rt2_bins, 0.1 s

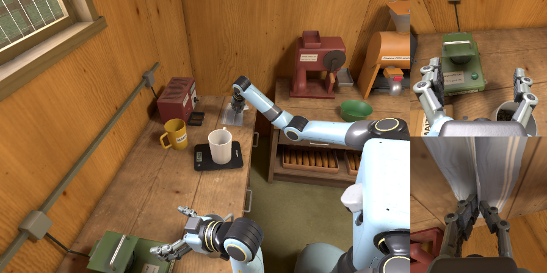R 681 -496 898, 24 -36 -90, 97 13 20, 3. L 600 323 1100, 89 0 -46, 1 -100 1, 104. Camera 329 547 1704, 36 -65 -67, -91 -40 -10

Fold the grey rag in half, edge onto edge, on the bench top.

0 136 129 128 127 128 127 254 128 128 128 128 128 128 0
